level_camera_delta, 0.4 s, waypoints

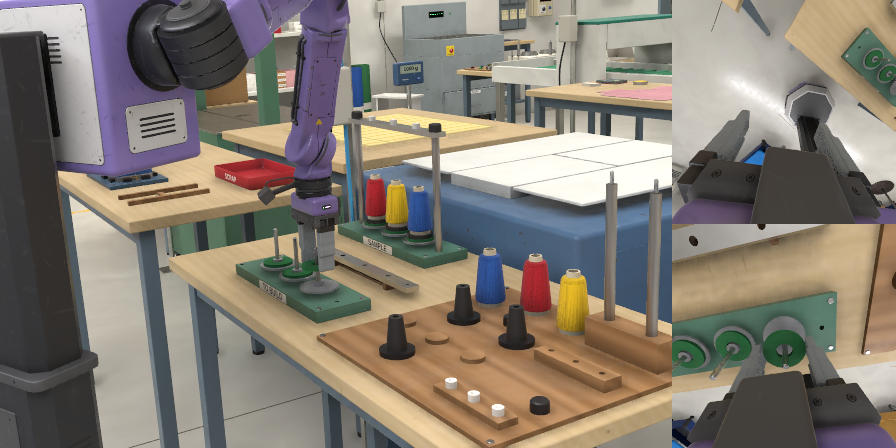R -61 460 1536, 0 100 -1, 48 0 -88, 58. L -473 171 1760, 0 100 0, 81 0 -59, 94. Base. Camera 534, -1 25 97, 100 6 0

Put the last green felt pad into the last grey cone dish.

R499535499500500500495 L500500500 B500500500
